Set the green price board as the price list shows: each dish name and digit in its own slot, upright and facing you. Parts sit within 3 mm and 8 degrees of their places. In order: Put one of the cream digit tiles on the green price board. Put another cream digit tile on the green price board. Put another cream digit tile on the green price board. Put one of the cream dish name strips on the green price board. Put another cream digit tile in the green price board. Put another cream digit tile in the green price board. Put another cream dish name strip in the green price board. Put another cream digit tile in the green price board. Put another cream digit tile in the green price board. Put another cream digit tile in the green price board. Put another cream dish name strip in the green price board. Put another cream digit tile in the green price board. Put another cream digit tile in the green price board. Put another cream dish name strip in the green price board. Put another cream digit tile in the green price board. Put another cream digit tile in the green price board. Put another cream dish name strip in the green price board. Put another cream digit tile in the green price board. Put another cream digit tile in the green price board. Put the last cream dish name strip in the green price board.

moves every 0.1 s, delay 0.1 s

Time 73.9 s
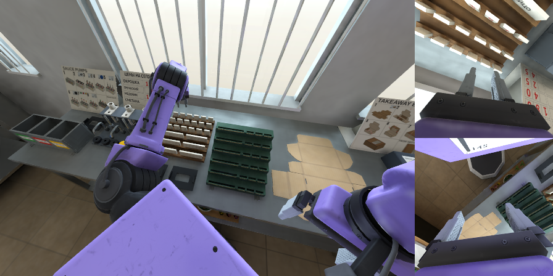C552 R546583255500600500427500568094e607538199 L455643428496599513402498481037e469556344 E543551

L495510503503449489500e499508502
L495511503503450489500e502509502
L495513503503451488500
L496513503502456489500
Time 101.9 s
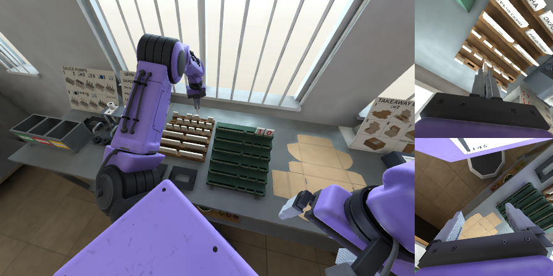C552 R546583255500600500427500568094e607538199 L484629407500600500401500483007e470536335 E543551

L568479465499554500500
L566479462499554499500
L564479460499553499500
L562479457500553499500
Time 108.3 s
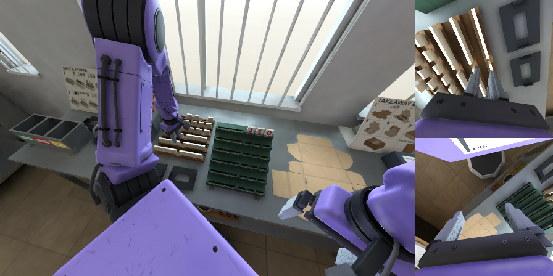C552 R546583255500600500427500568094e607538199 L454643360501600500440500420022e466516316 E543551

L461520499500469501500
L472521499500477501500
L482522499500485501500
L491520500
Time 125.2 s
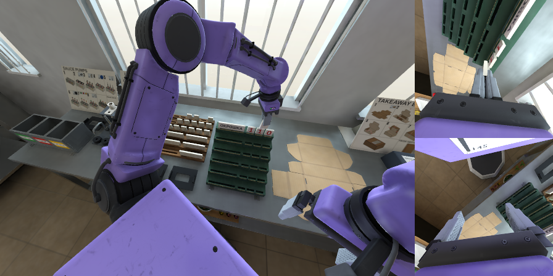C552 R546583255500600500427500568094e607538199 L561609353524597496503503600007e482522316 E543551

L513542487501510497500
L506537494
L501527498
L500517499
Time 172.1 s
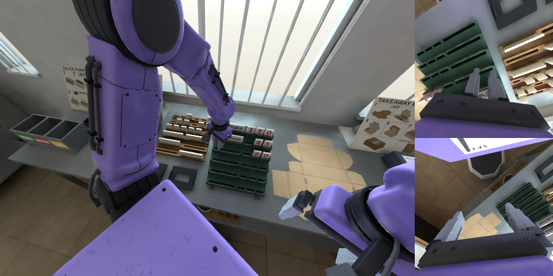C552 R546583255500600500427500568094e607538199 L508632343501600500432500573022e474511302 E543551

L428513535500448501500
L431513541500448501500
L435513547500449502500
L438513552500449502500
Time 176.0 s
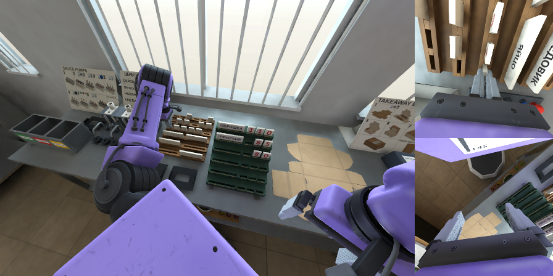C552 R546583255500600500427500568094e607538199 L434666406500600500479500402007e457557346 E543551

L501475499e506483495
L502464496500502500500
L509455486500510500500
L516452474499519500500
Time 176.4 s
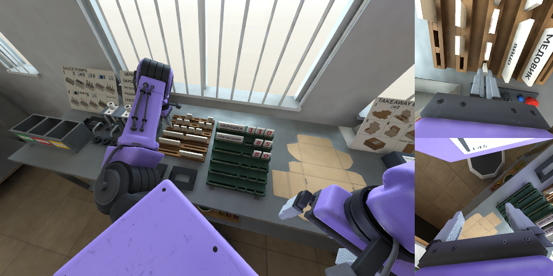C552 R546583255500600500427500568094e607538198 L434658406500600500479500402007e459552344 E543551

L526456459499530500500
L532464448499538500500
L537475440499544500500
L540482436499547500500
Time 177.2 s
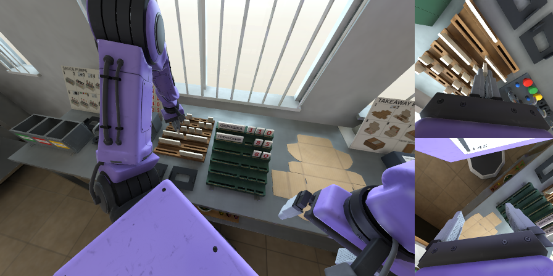C552 R546583255500600500427500568094e607538199 L458636370500600501408501461007e466517316 E543551

L559489454499552500500
L562489459499552500500
L566489465499552500500
L569489471499553500500
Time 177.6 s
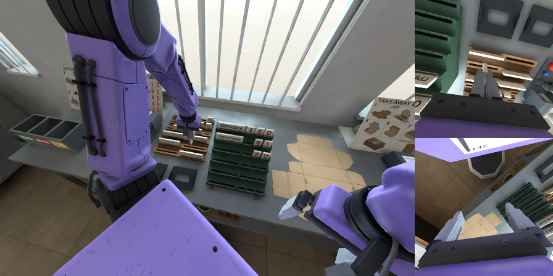C552 R546583255500600500427500568094e607538199 L479632352500600501403499526007e468510303 E543551

L572490477499552500500
L575490483499551499500
L575490488499549499500
L573491491499546499500
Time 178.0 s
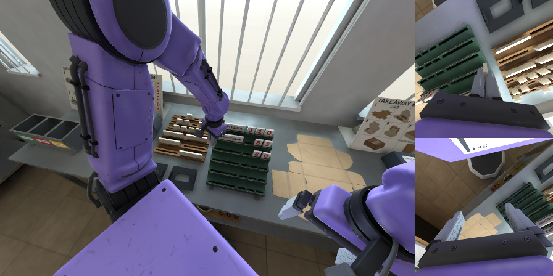C552 R546583255500600500427500568094e607538199 L505628344499600501440499580007e473510300 E543551

L567493494499542499500
L560496495499537499500e521515514
L551499496500531499500
L543502496500526499500
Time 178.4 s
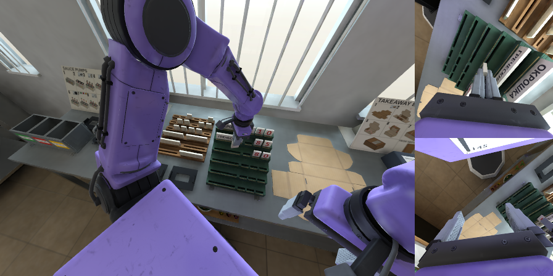C552 R546583255500600500427500568094e607538199 L530625341499600500491500600007e480514305 E543551

L532506497500520499500
L521511498500514499500
L511518499500507499500
L504523499
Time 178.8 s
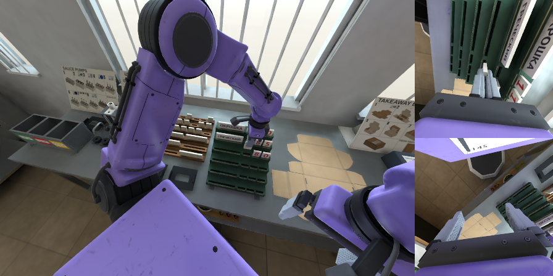C552 R546583255500600500427500568094e607538199 L543627340499600500519500598007e486519309 E543551

L501520500
L500514500
L500507500
hold
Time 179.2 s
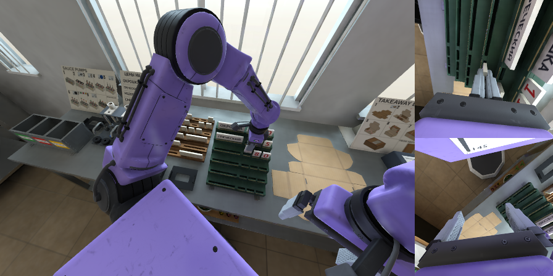C552 R546583255500600500427500568094e607538199 L544634340500600500521500598007e490523311 E543551

hold
L500500500
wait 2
L500501500
L500503500
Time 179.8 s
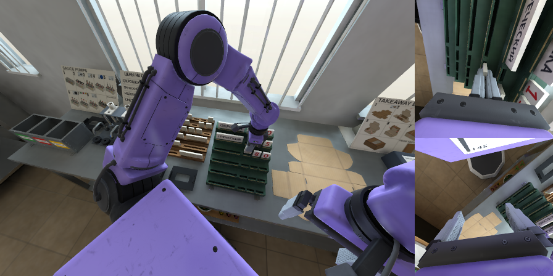C552 R546583255500600500427500568094e607538199 L544635340500600500521500598007e490523311 E543551

L500505500
L500506500
L500506500
L500506500
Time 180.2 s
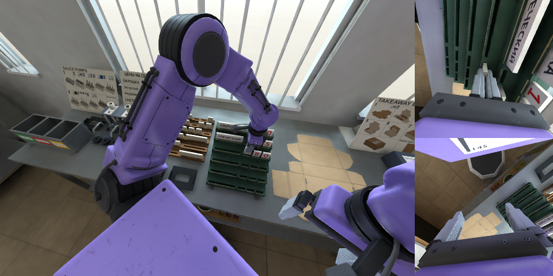C552 R546583255500600500427500568094e607538199 L544637340500600500521500598007e491524312 E543551

L500506500
L500506500
L500506500
L500506500
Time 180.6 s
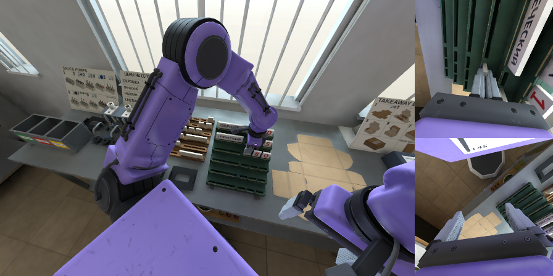C552 R546583255500600500427500568094e607538199 L544639340500600500521500598007e492525312 E543551

L500505500
hold
hold
hold
L500501500500500500515
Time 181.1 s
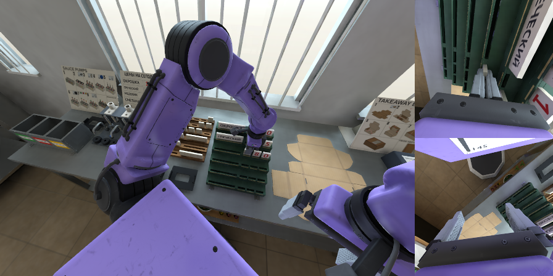C552 R546583255500600500427500568094e607538199 L544641340500600500521500598007e493526313 E543551

hold
hold
hold
L499496499
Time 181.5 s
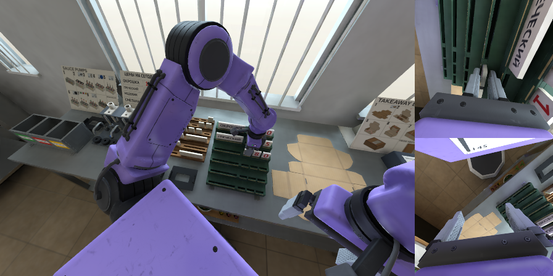C552 R546583255500600500427500568094e607538199 L544641340500600500521500598022e493526313 E543551

L499491499
L498482500500499500500
L495473500500496500500
L486470501500488500500
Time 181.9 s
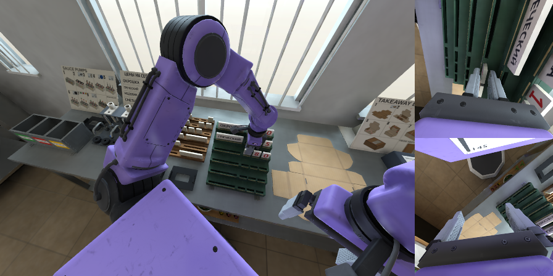C552 R546583255500600500427500568094e607538199 L544638340500600500520500598022e491524312 E543551

L472474502500478500500
L457485502500466500500
L445496503500456500500
L438505504499450500500
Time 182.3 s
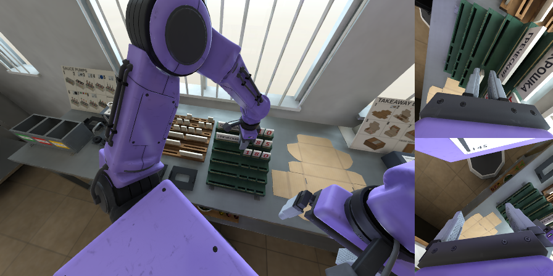C552 R546583255500600500427500568094e607538199 L532629341501600500488500599022e484516306 E543551

L436510505499448501500
L436512507499447501500
L437513510500447501500
L437513513500447501500
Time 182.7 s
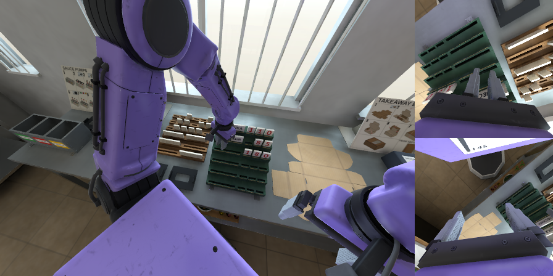C552 R546583255500600500427500568094e607538199 L512632342501600500435501576022e478512301 E543551

L438513516500448501500
L439513519500448501500
L441514522500447501500
L442514525500447501500
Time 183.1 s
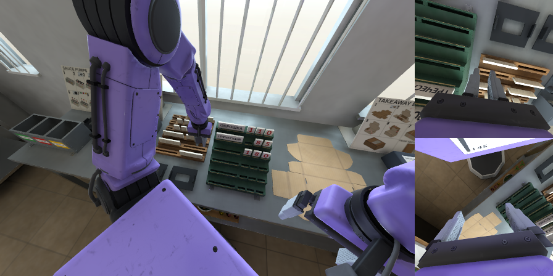C552 R546583255500600500427500568094e607538199 L486637349501600499400501508022e475512304 E543551

L443514528501447501500
L443513531501448501500
L445513534501448501500
L448514534500451501500
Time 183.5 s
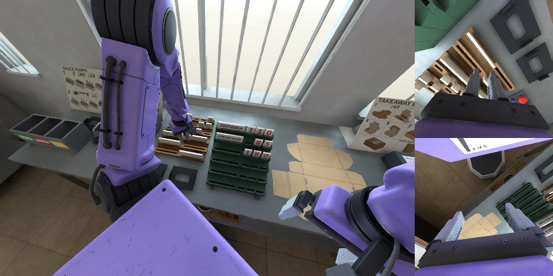C552 R546583255500600500427500568094e607538199 L464642359501600500418501443022e471516313 E543551

L453515532500455501500
L460515528500462501500
L467515524501468501500
L475517518501477501500
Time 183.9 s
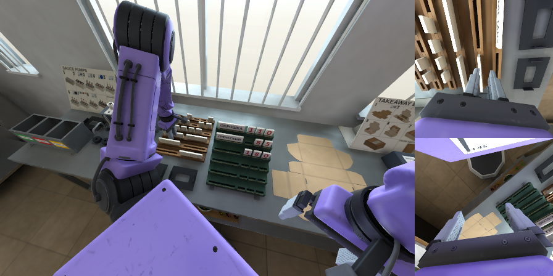C552 R546583255500600500427500568094e607538198 L448648370500600499461500408022e468524324 E543551

L484520511501485500500
L492519506500492500500
L497515502
L499509501
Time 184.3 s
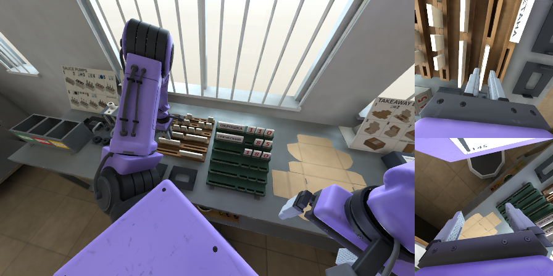C552 R546583255500600500427500568094e607538199 L442655374500600499480500402022e466530331 E543551

L500505500
hold
hold
hold
hold
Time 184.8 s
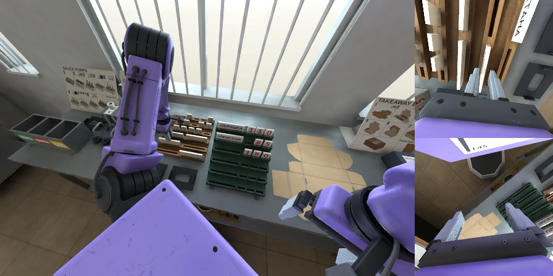C552 R546583255500600500427500568094e607538199 L442656374500600500480500402022e465532333 E543551

L500505500
L500510500
L500518500
L500522500501500500500
L500520499
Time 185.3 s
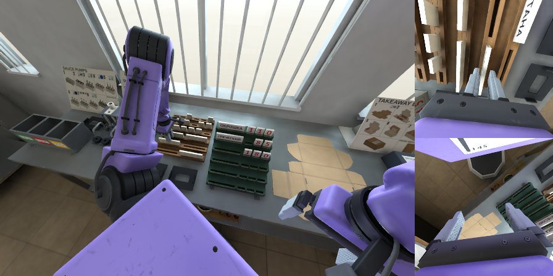C552 R546583255500600500427500568094e607538199 L442660374500600500479500402022e464534335 E543551

L500514499
L500506500
L500502500
hold
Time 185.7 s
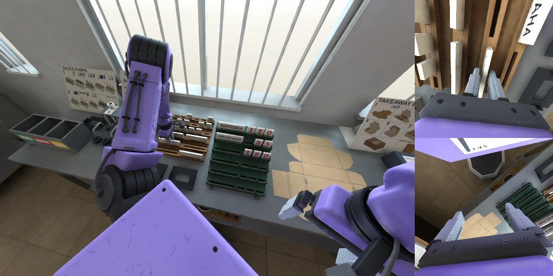C552 R546583255500600500427500568094e607538198 L442666374500600500479500402022e463538337 E543551

L500500500500500500478
hold
hold
hold
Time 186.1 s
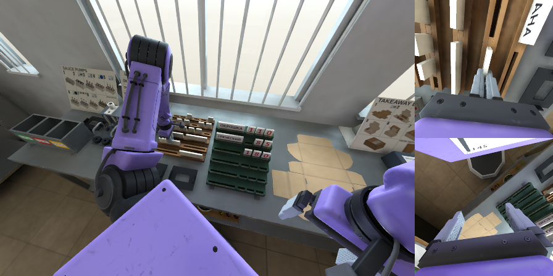C552 R546583255500600500427500568094e607538199 L442666374500600500479500402007e462538337 E543551

hold
hold
L500495499
L500488499500501500500
L501475498500502500500
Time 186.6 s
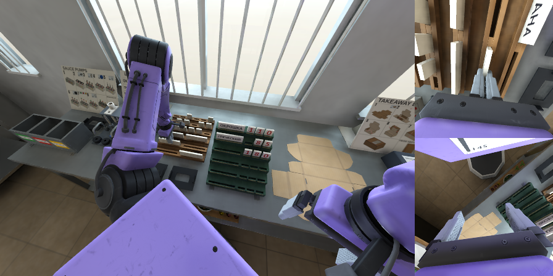C552 R546583255500600500427500568094e607538199 L442665374500600500479500402007e462538337 E543551

L503465495500505500500
L509460485500514500500e513469474
L516461474499526501500e512465467
L523466462499538501500e507464462
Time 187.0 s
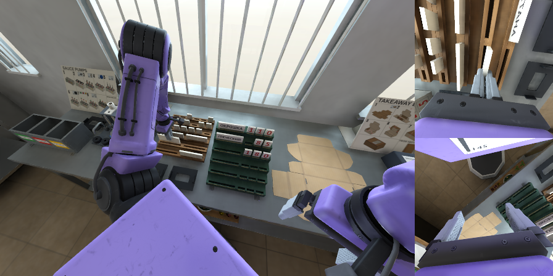C552 R546583255500600500427500568094e607538198 L442656372500600501475501403007e465529330 E543551

L528473454499546500500e501465458
L531479450499550500500e498469459
L532483451499552500500e498474460
L534485456499553500500
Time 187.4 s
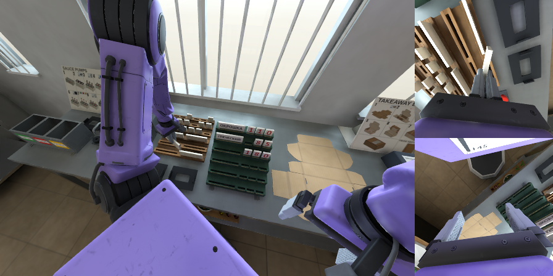C552 R546583255500600500427500568094e607538199 L453643356500600501426500432007e466516315 E543551

L536486462499553500500
L540485469499552500500
L542485475499552500500
L544485481499553500500
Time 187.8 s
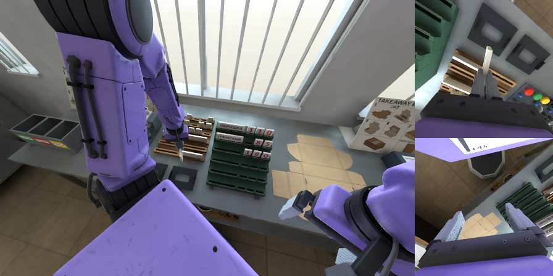C552 R546583255500600500427500568094e607538199 L466638342499600501400500493007e467509302 E543551

L546486487499553499500
L549486494499553499500
L551485500499552499500
L554485507500552499500
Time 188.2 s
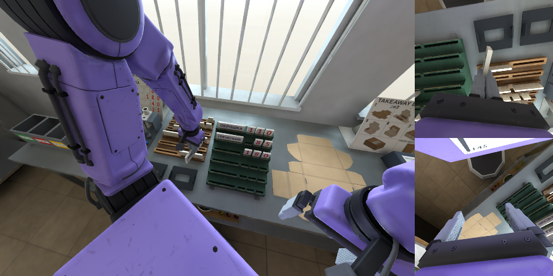C552 R546583255500600500427500568094e607538199 L483632336499600500418499557007e466506295 E543551

L556486512500551499500
L554488515500548499500
L550490515500544499500
L542494513500538499500
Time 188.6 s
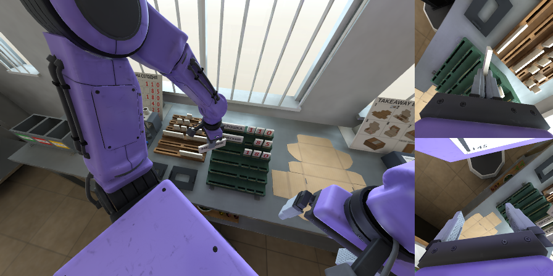C552 R546583255500600500427500568094e607538199 L502627340499600500470500595007e466508300 E543551

L536498511500532500500
L526504508500524500500
L519510505500516499500
L510517503500509499500
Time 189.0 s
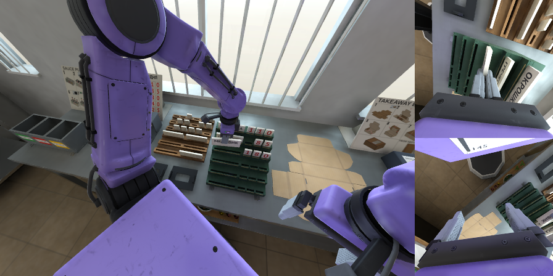C552 R546583255500600500427500568094e607538199 L516626344499600500514500599007e469512308 E543551

L504522501
L500520500
L499514500
L500507500
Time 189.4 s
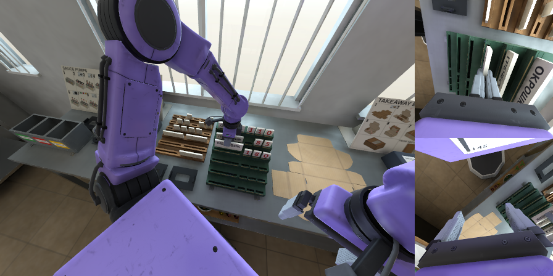C552 R546583255500600500427500568094e607538199 L519633345500600500521500598007e473516313 E543551

hold
hold
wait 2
L500501500
L500504500
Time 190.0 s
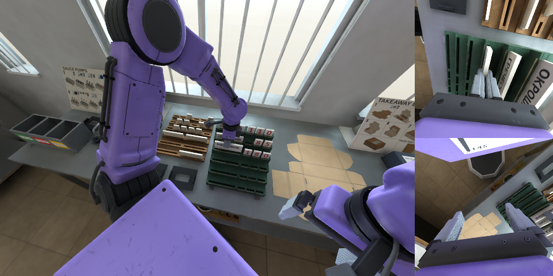C552 R546583255500600500427500568094e607538199 L519635345500600500521500598007e474517314 E543551

L500506500
L500506500
L500506500
L499506500
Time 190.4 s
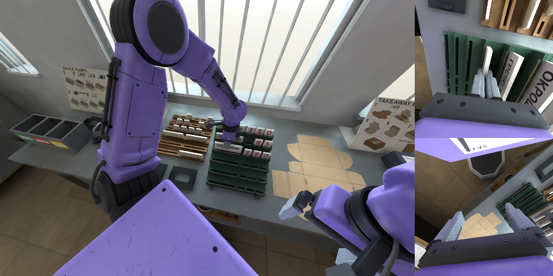C552 R546583255500600500427500568094e607538199 L519637345500600500521500598007e475518314 E543551

L499506500
L500506499
L500506499
L500506499
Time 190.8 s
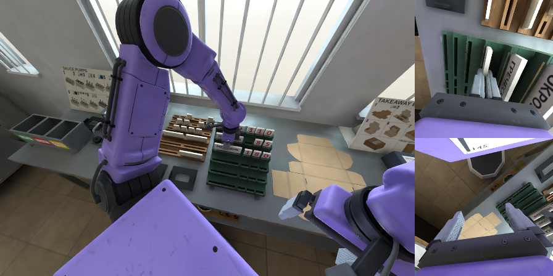C552 R546583255500600500427500568094e607538199 L519640345500600500521500598007e476519315 E543551

L500505500
hold
hold
hold
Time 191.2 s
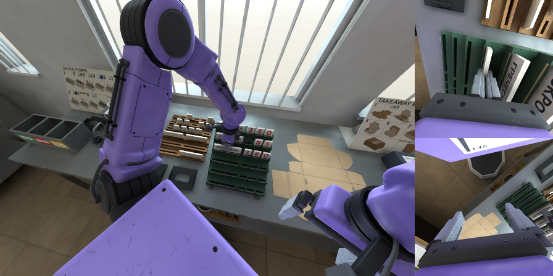C552 R546583255500600500427500568094e607538199 L519641345500600500521500598007e477520316 E543551

L500501499500500500515
hold
L500501500
hold
L500499500
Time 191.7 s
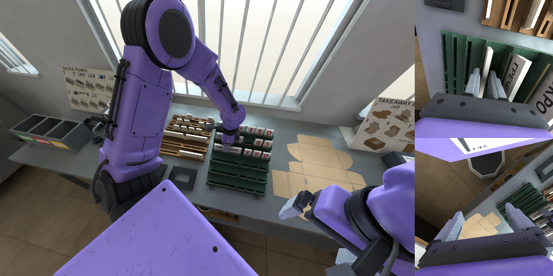C552 R546583255500600500427500568094e607538199 L519641345500600500521500598022e477520316 E543551

L500494500
L500487500
L500474501500499500500
L499463502500496500500
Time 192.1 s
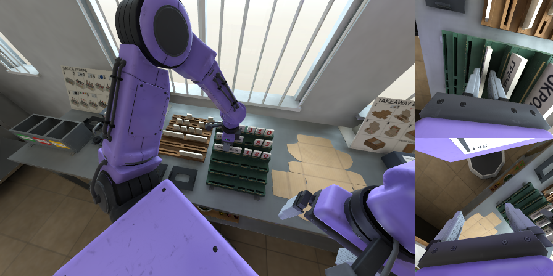C552 R546583255500600500427500568094e607538199 L519639345500600500521500598022e476519315 E543551

L497452508500487500500
L494449516500477500500
L492455525499464501500
L490467532499455501500
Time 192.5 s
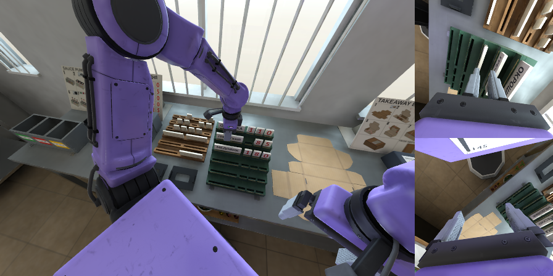C552 R546583255500600500427500568094e607538199 L518621349500600501501499600022e469512309 E543551

L489481536499449501500
L488491537500447500500
L488497537500447500500
L488500537501448500500
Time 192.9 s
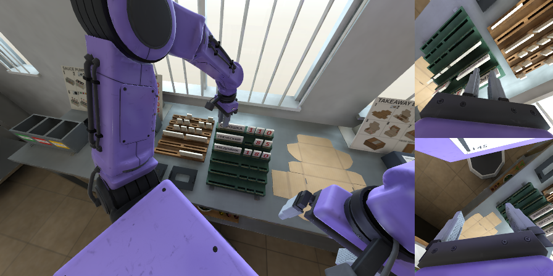C552 R546583255500600500427500568094e607538199 L514614360500600499447500585022e472512306 E543551

L488502536501448501500
L488503536501448501500
L488503536500448500500
L488502536501448500500
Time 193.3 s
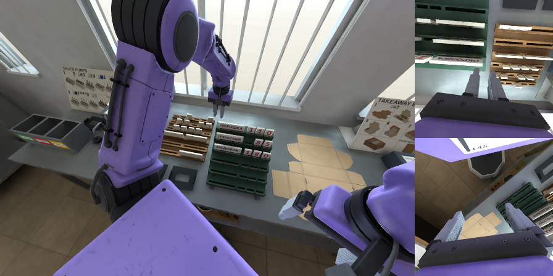C552 R546583255500600500427500568094e607538199 L509614376500600500403500524022e480516309 E543551

L488502536501448500500
L488503536501448500500
L488506536501448500500
L488512536501448500500
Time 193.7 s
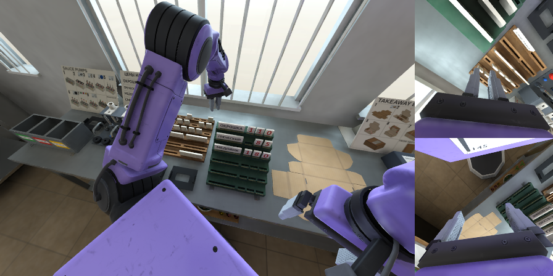C552 R546583255500600500427500568094e607538199 L504615389500600500409500458022e485523315 E543551

L489524536501448500500
L489537535500450500500
L490551529500458500500
L492560522501468500500
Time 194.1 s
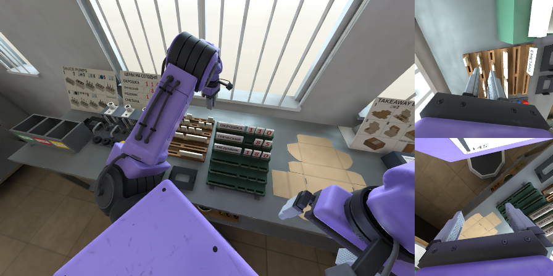C552 R546583255500600500427500568094e607538199 L500625402500600499454499411022e488535326 E543551

L495561513501480500500
L497556507501488500500
L499546503
L499537501e504524506
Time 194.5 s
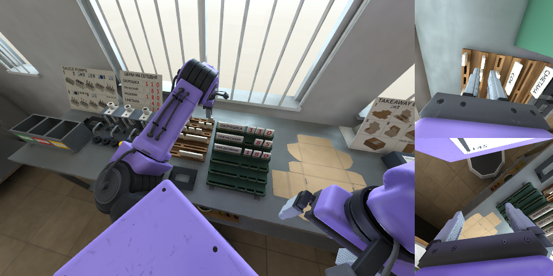C552 R546583255500600500427500568094e607538198 L498645407499600499478499403022e489550334 E543551

L500526500
L500516500
L501507500
L500503499
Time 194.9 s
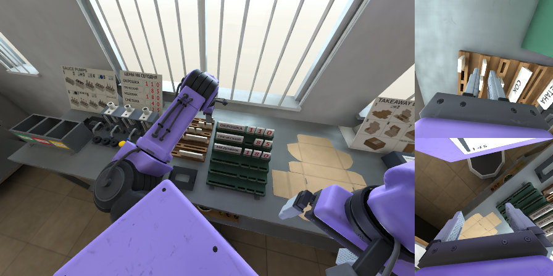C552 R546583255500600500427500568094e607538198 L498656408500600499479499402022e490557336 E543551

hold
hold
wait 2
L500500500e496498502
Le490495504
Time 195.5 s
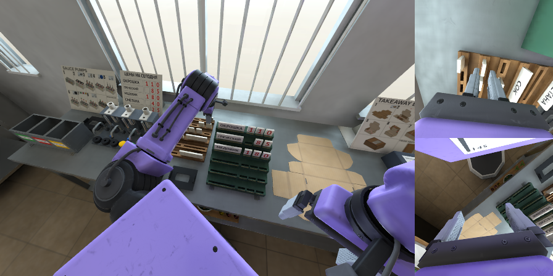C552 R546583255500600500427500568094e607538199 L498656408500600500479500402022e490558336 E543551

hold
hold
hold
hold
